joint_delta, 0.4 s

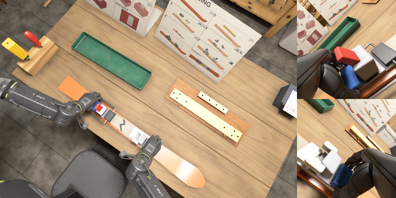R joints 105 48 -125 125 43 -61 94, 487 -163 50, 0 1 -100, 100 1 0, 57, tips 13 5 105, 18 73 105, 3 76 105, -10 77 102, -23 77 91. L joints 104 46 -123 125 43 -64 97, 483 151 50, 0 0 -100, -100 -2 0, 56, tips 13 -7 105, 18 -76 106, 4 -75 105, -10 -77 102, -24 -78 91. Torso joints 651. Base. Camera 470 -152 972, 20 12 -97, 59 -81 2

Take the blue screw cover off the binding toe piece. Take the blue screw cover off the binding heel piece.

R500500500500500500500497t500504499i500497500m500495500r500495500l500495501 L500500500500500500500498t500499500i500507499m500505500r500506500l501505501 B500500500
